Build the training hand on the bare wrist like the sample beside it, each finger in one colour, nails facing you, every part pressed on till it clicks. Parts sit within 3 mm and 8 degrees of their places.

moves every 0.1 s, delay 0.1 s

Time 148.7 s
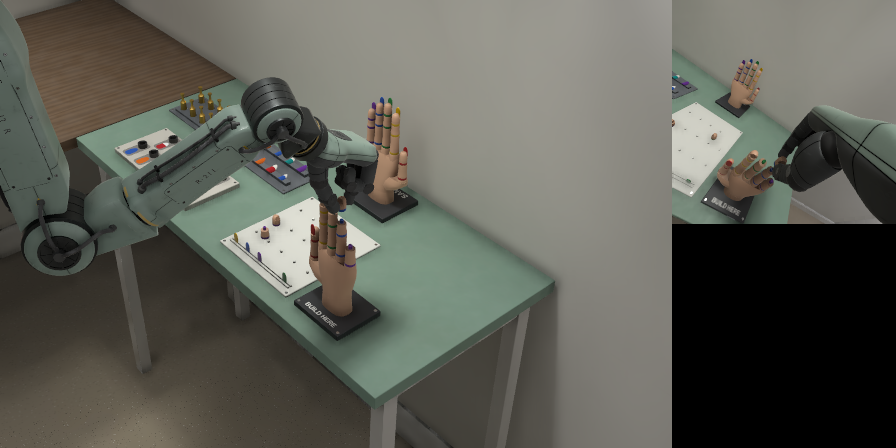C537 R503708535505600505580493560001t519542648i521572650m508554576r486552567e403690494

R500505500499502499500
hold
R500500501
hold
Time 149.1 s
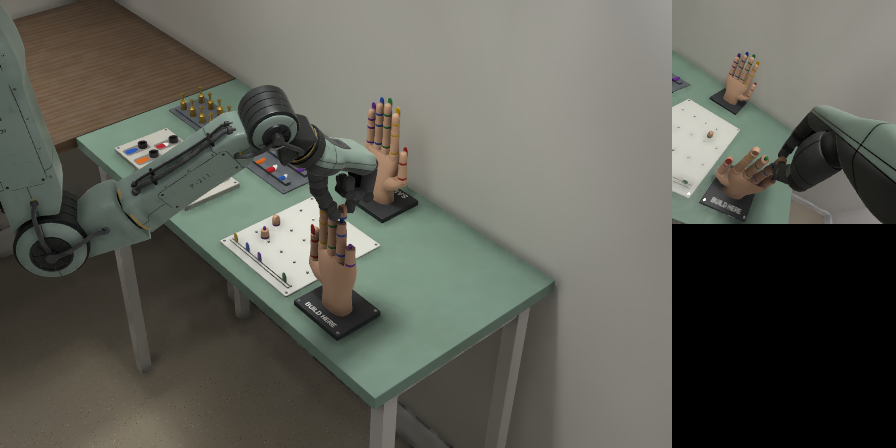C537 R503709535506600504581493558001t519542648i521572650m508554576r486552567e402690494

hold
hold
R500501500501500501500
hold
R500503499501501501500
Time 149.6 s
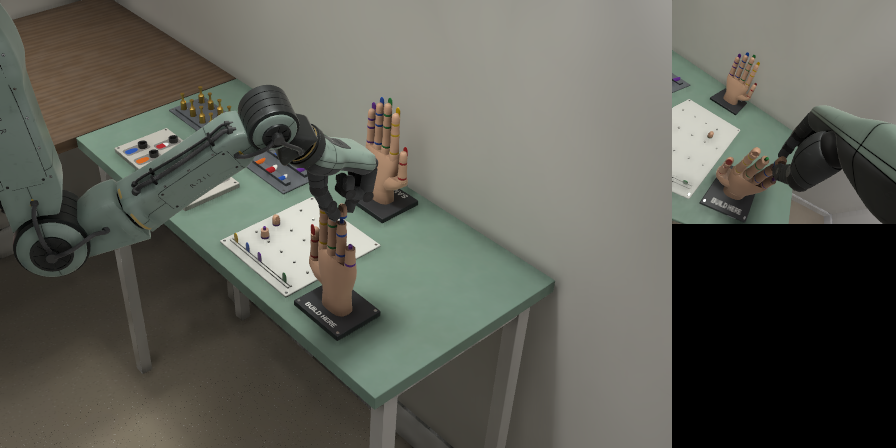C537 R503709536505600504581493558001t519542648i521572650m508554576r486552567e402690494

R500505500
R500505500
R500503500
R500503500
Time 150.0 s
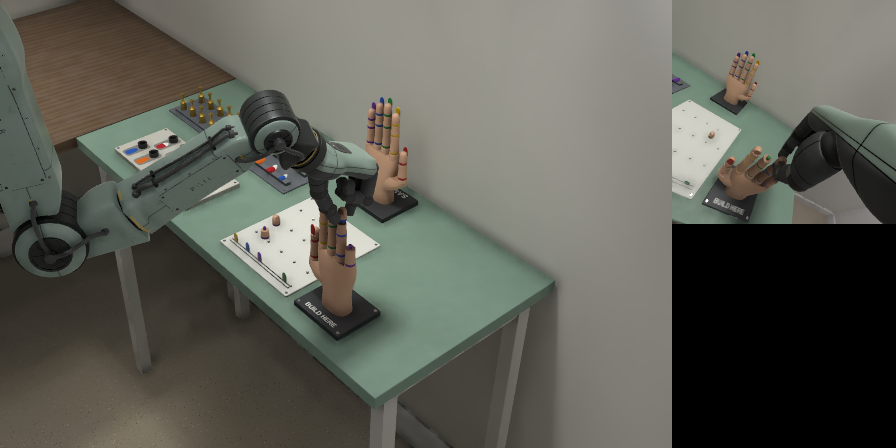C537 R503711536504600505581493558001t519542648i521572650m508554576r486552567e402690493

R500503500
R500502500
hold
hold
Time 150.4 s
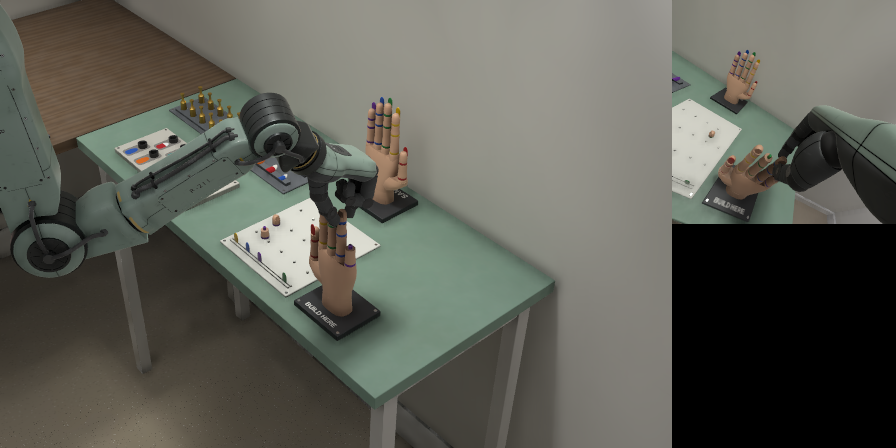C537 R503712536504600505581493558001t519542648i521572650m508554576r486552567e402690493

Rt501504499i501496499
Rt500499500i500499500
Ri500501500
hold
Rt500499500i500501500
